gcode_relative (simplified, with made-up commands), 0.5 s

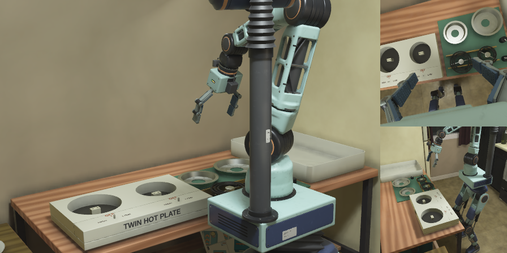R 403 -98 326, 42 1 -91, 3 -100 1, 138. Base. Camera -1011 999 741, 79 -56 -24, -58 -81 -3

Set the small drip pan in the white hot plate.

M100 (base) -1.7 -8.5 0.0
